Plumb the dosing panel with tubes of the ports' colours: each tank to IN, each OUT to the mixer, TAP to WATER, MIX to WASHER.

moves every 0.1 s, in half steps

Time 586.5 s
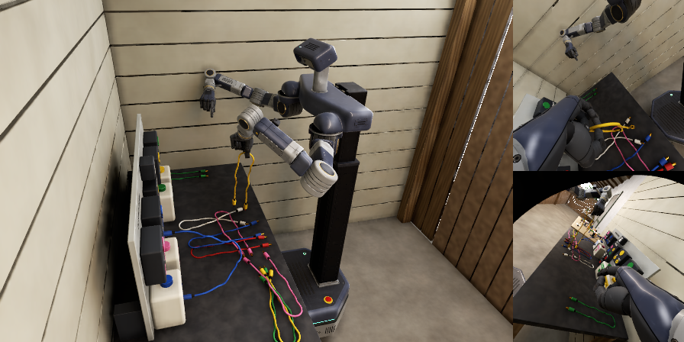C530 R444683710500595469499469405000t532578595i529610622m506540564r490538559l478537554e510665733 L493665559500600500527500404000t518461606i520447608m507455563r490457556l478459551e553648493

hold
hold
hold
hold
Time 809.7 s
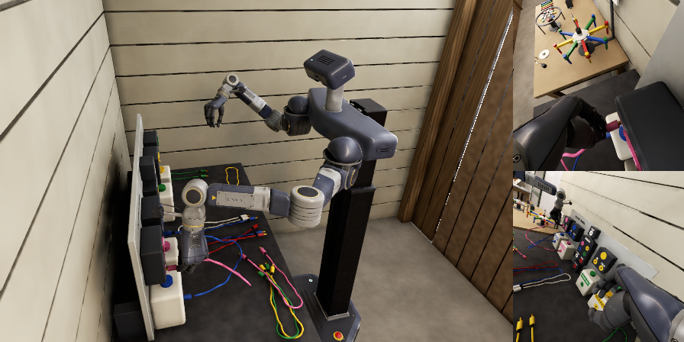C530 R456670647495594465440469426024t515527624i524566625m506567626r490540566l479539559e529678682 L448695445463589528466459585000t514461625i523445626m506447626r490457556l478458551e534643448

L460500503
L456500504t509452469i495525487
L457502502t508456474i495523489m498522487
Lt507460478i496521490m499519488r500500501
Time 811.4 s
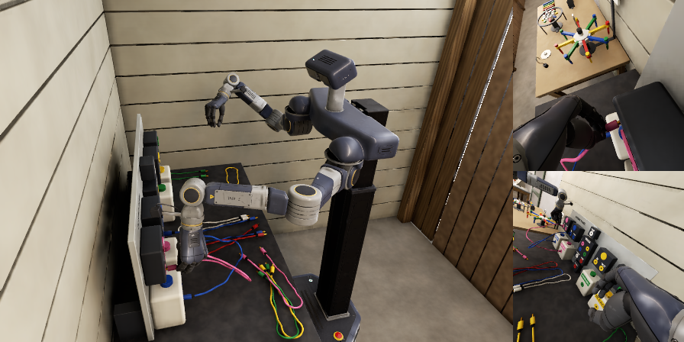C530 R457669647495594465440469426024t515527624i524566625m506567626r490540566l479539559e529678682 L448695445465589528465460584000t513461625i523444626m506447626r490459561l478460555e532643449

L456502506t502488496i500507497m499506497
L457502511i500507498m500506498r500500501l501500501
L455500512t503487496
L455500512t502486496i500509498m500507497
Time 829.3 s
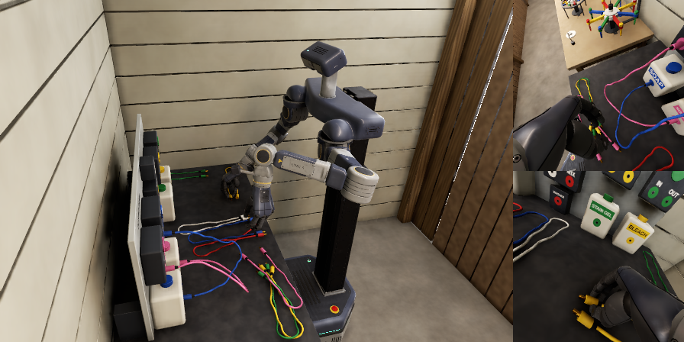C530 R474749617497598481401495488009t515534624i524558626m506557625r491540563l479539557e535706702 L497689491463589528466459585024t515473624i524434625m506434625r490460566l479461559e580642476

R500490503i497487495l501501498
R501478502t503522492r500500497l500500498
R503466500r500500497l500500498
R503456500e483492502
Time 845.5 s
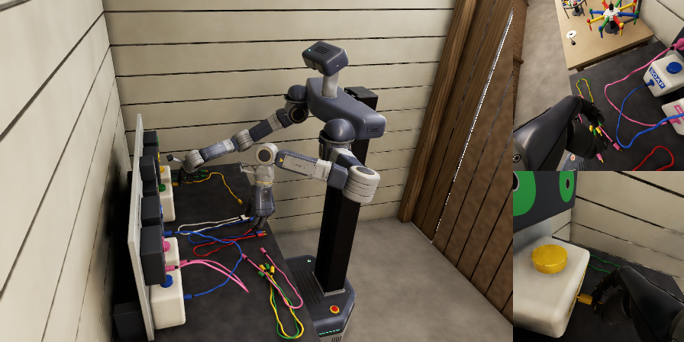C530 R413737624467594498489499599003t512539624i522555625m506557626r490541561l478540555e488693652 L498689492463588528466459585024t515473624i524434625m506434625r490460566l479461559e579642476

hold
hold
R477500488
R473498487
R470496486
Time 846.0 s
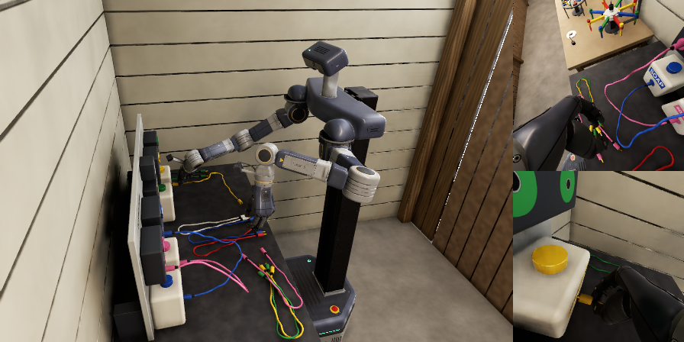C530 R413737624467594498489498599003t511539623i522556625m506557626r490541563l479540557e488693652 L498689492463588528467459585024t515473624i524434625m506434625r490460566l479461559e579642476

R469496485
hold
Rt510508499i499493498m500494497
Rt510509499m500493497
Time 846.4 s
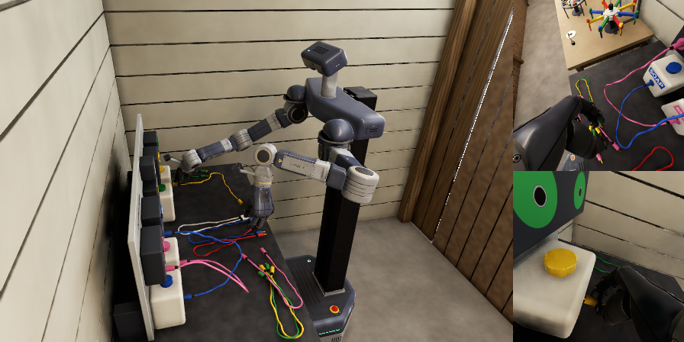C530 R410736623466594497488499599004t505539623i524558626m506558626r490541563l479540557e487692650 L497689491463589528466459585024t515473624i524434625m506434625r490460566l479461559e579642476

Rt510510498i499492498l500500499
Rt511511497i499492497m499492496r500500499
R496500498500500500500t511513497i499491497m499491496
R501500502
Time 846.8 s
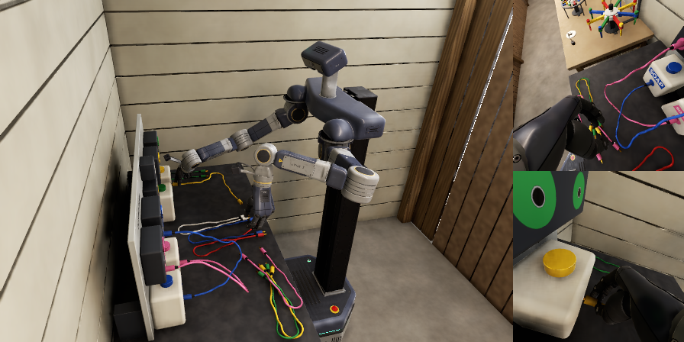C530 R410736623467594498489498599003t506540623i524557626m506558626r490541562l479540556e487692650 L497689491463589528466459585024t515473624i524434625m506434625r490460566l479461559e580642476

R503500503t510508498i499495498m500495497r500500501
Rt509498500i499501499m500501498r500500502l500500502
Rt509491501i500506499m500506499r500499503l500499503
R500500500t509490502i500507500m500507500r500499503
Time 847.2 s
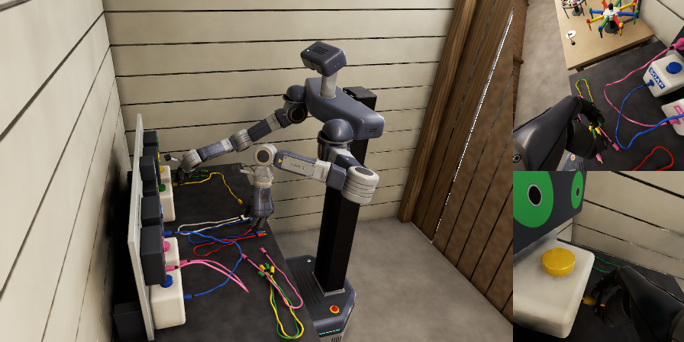C530 R410736623467594497488499599008t508537623i524559625m506559625r490541564l478539558e487692651 L497689491463589528466459585024t515473624i524434625m506434625r490460566l479461559e580642476

Rt509491501i499506500r500500502l500500502
Rt503496500i499502500m500502500r500500501
Rt500499500
R505498503t498501500
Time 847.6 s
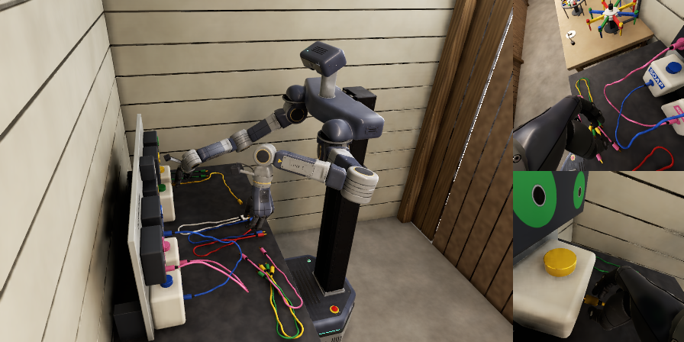C530 R410736623466594497488499599021t516528624i523564625m507564625r490540566l478539560e487692651 L497689491463589528466459585024t515473624i524434625m506434625r490460566l479461559e580642476

R510500505
R515504505i500501500
R522506507t500507498i500497499m500497499l501500499
R525506508498498501500t500502500i500498500m500498500l501500500
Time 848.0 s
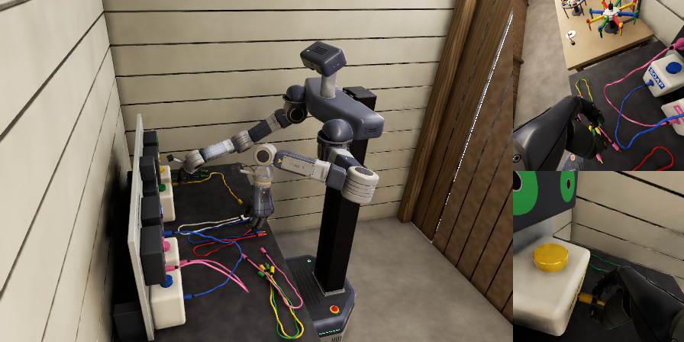C530 R413737624466594497488499599016t515532624i523563625m507563625r490540566l479539559e488694653 L497689491463589528466459585024t515473624i524434625m506434625r490460566l479461559e580642476

R516504507t501508498i500496499m500496499r500500499l500500499
R505504503t502517494i499492498m499493497r500500497l500500498
Rt500502500i500499500m500499500r499500500l500499500
Rt499492502i501503501m500503501r500500501l500500501
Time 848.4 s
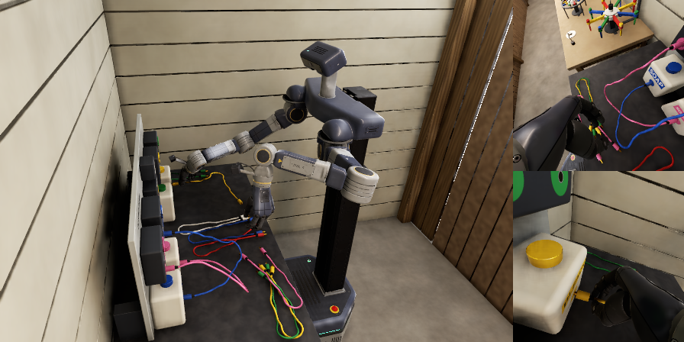C530 R415738624466594496487499599004t516540622i523559624m506558623r490540564l479539558e490696655 L497689491463589528466459585024t515473624i524434625m506434625r490460566l479461559e580642476

Rt499488503m500505502r500500502
Rt500499502i500503501m500497501
Rm500496501
Rt500506500
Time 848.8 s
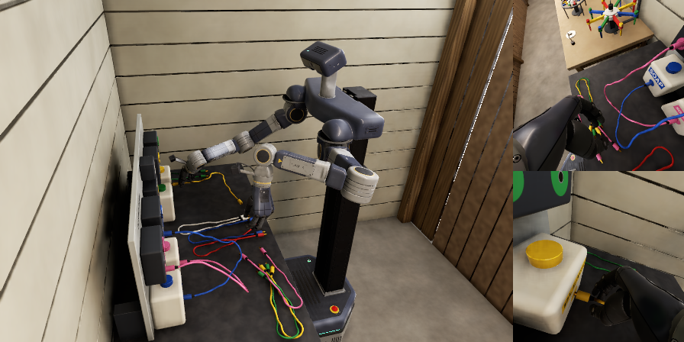C530 R415738624466594496487499599012t515535625i523563626m506559625r490540566l478539560e490696655 L497689491463589528466459585024t515473624i524434625m506434625r490460566l479461559e580642476

Rt500507500m500495500
Rt500506500m500495500
Rt500506500m500494500
Rt500507500m500494500
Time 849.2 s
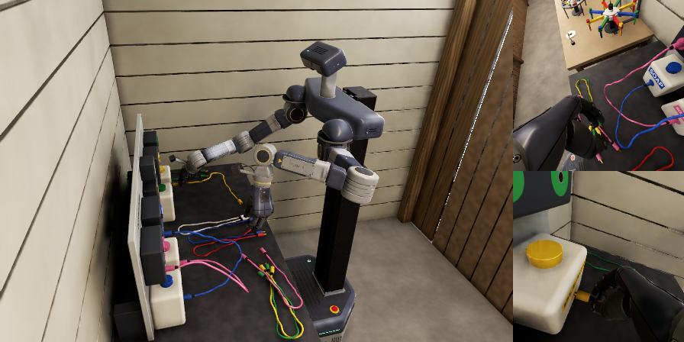C530 R415738624466594496487499599005t515539625i523563626m506555626r490540566l478539560e490696655 L497689491463589528466459585024t515473624i524434625m506434625r490460566l479461559e580642476

Rt500507499m500493499
Ri500499500m500497499
Rt501517494i499491498m499489495r500500499l501500499
Rt502528489i498486496m498484492r500500497l501500497
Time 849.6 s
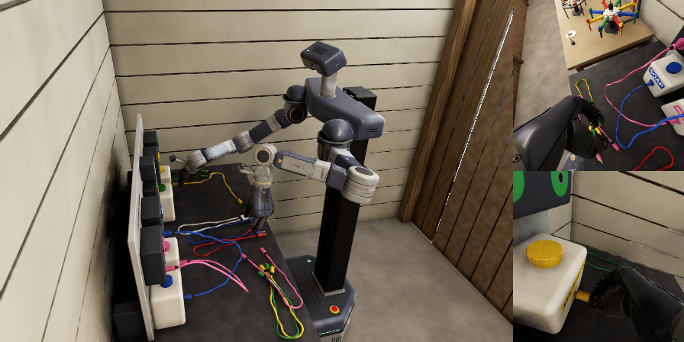C530 R415738624466594496487499599000t515542625i523559625m507554627r490540565l479539559e490696655 L497689491463589528466459585024t515473624i524434625m506434625r490460566l479461559e580642476

Rt503529488i498487496m498483491
Rt503526490i499491497m498485493r500500497
Rt502527488i499490496m497485492r500500497l500500498
Rt503529487i499488496m499483491l501500498
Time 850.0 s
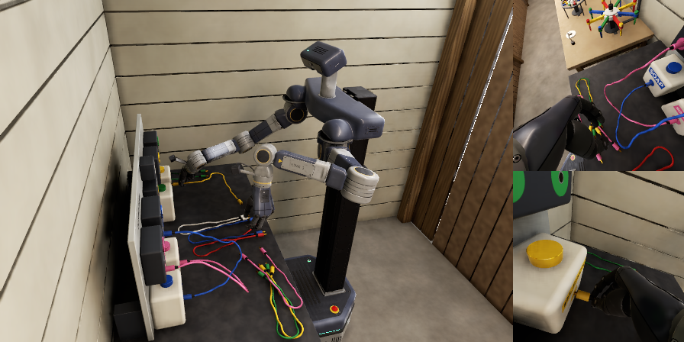C530 R415738624466594496487499599000t515544625i523559625m502550626r490540561l479539556e490696655 L497689491463589528466459585024t515473624i524434625m506434625r490460566l479461559e580642476

Rt504531485i498487495m503485491r500500497l501501498
Rt504534483i498485494m502484490r500500497l500501498
Rm500483490l500500498
Rr500501497l500500498
Rl500501498
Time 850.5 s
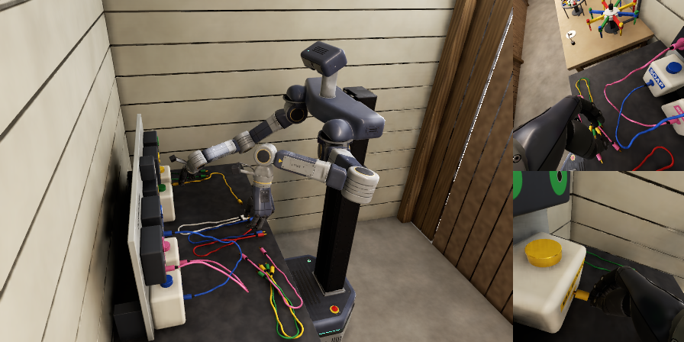C530 R415738624466594496487499599000t517545625i525559625m506551626r491541558l479540553e490696655 L497689491463589528466459585024t515473624i524434625m506434625r490460566l479461559e580642476

Rt503539479i495482492m498480487
R494498502t504542476i495481492m498478486r499501499
R490498501t504543475i495480491l500501499
R483496499r499502499
R478496495500500503500i497479491m498477486
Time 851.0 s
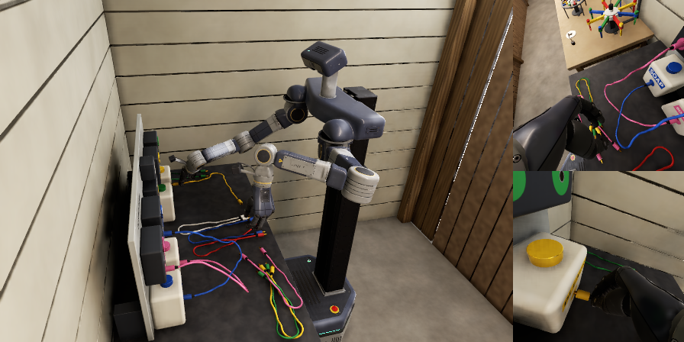C530 R415738624467594497487499599000t517545625i522559625m506551626r490542556l478542551e489696654 L497689491463589528466459585024t515473624i524434625m506434625r490460566l479461559e580642476

R475496495
R472494495
hold
hold
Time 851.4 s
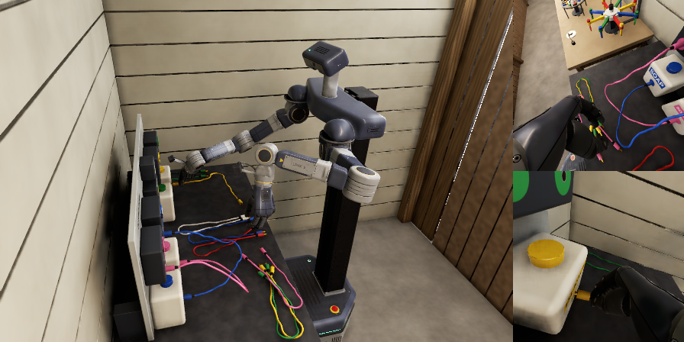C530 R415738624467594498489499599000t517545625i523559625m506551626r490543556l478542551e489695652 L498689492463588528467459585024t515473624i524434625m506434625r490460566l479461559e579642476

hold
R474496494
R471496491
R467496489
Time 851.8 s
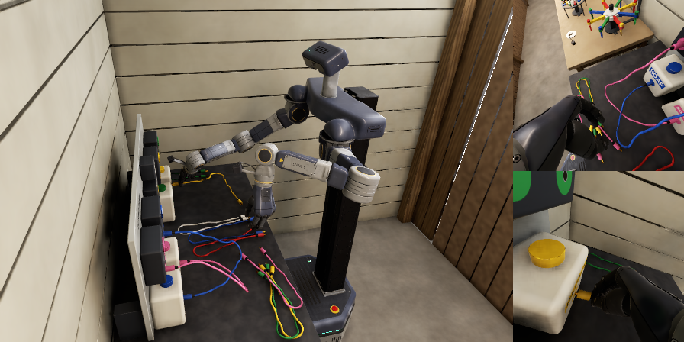C530 R414738624468595498489498599000t517545625i523560625m506551626r490543556l478542551e489694652 L498689492463588528467459585024t515473624i524434625m506434625r490460566l479461559e579642476

R466496487
R466496487
R466496487
hold
hold
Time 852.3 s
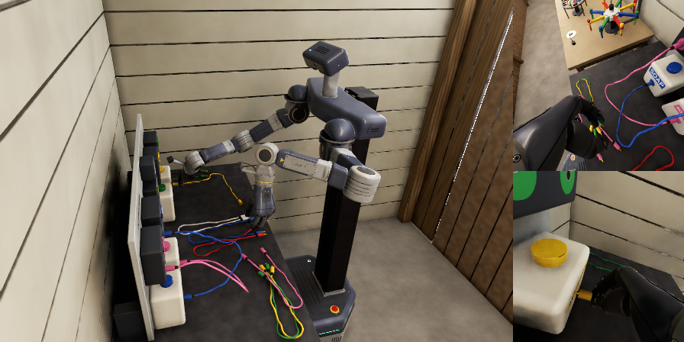C530 R414739623468595498489498599000t517545625i523560625m506551626r490543556l478542551e488694651 L498689492463588528467459585024t515473624i524434625m506434625r490460566l479461559e579642476

R463494484t505544473i496478490m498476485
R459492483i496477490
R459490483
R462488483t506545473
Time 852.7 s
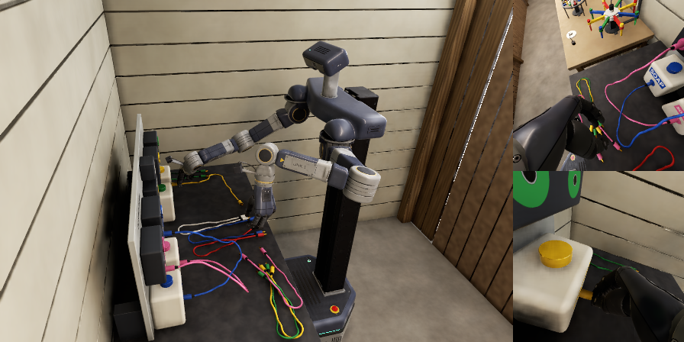C530 R413738622468595498489498599000t515546625i525561626m505549626r490543556l478542551e487693649 L498689492463588528467459585024t515473624i524434625m506434625r490460566l479461559e580642476

R464490483
hold
hold
hold
R471492488498494507500
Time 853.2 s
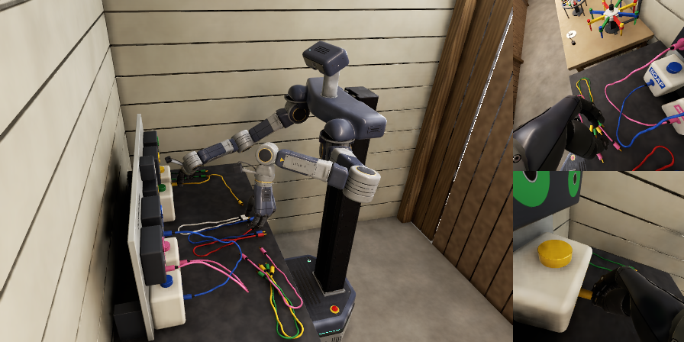C530 R413738622468595499491498600000t515547625i526561626m506549626r490543556l478542551e487692648 L498689492463588528467459585024t515473624i524434625m506434625r490460566l479461559e579642476

R481494493498494504500
R492496497500496503500
R501498502501498502500t506543473e499500511
R501498502500498500500t504530483i493482492m498486490r500499502l500499501
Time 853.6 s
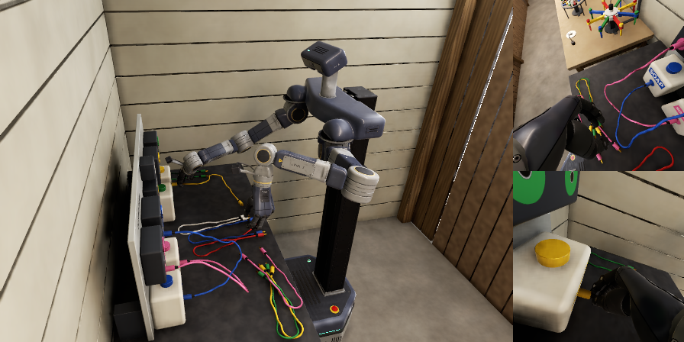C530 R414738622468595499492498600000t516548624i528560626m506549626r490543556l478542551e487693650 L497689491463589528466459585024t515473624i524434625m506434625r490460566l479461559e580642476

R501498502t501510495i495487497m500495496r500499503l501499503
Rt499486500i497499499m500512499r500498508l501497506
Rt499481500i499503499m500516500r500499505l501498507
Rt498479500i498505499m499519501
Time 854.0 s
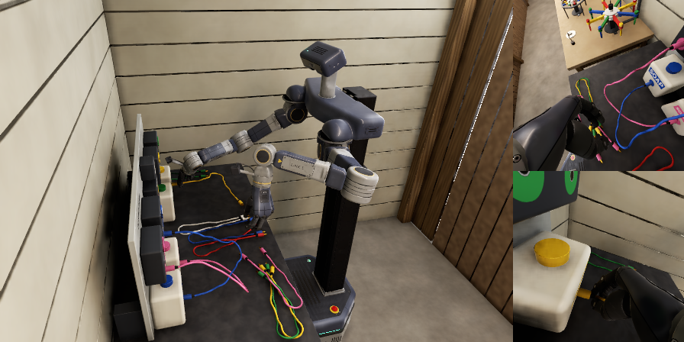C530 R414739622469595499491498600000t516543624i525560626m506553624r490541561l479540555e488693650 L497689491463589528466459585024t515473624i524434625m506434625r490460566l479461559e580642476

Rt499489500i498505499r500500502
Rt500497500i499502500m500502500r500500502l500500502
R504498502t500502500m500497500r500500502l500500501
R508496503i500499500r500500502
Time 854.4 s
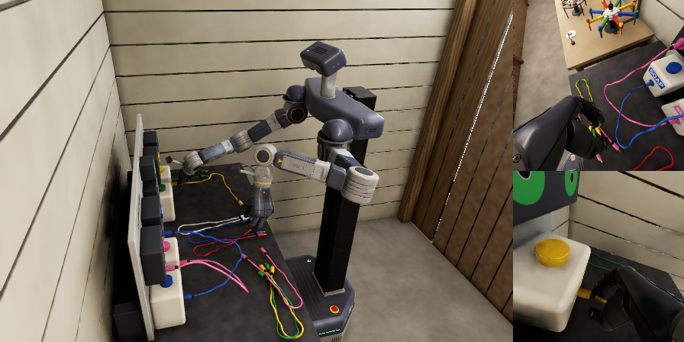C530 R414738622468595499491498600023t515528624i523565625m506567625r490541564l478539559e488693651 L497689491463589528466459585024t515473624i524434625m506434625r490460566l479461559e580642476

R512492505
R522484507r500499501
R532478507
R532480507
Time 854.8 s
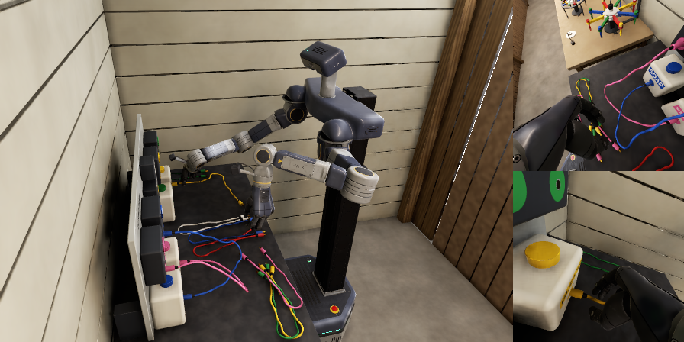C530 R418735623468595499491498600020t515529624i523564625m506564625r490540566l478539560e489695654 L497689491463589528466459585024t515473624i524434625m506434625r490460566l479461559e580642476

R525484508
R514490507
hold
hold
